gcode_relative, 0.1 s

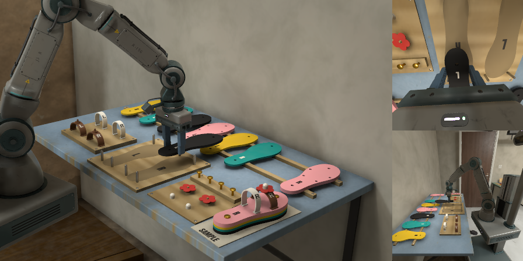R 406 -293 70, 5 -1 -100, 18 98 0, 54. Base. Camera -775 -1236 719, 75 55 -37, 60 -80 3

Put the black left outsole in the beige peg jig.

G91 G1 X-10.8 Y21.0 Z0.6 A0.0 B0.0 C0.0 S49.0
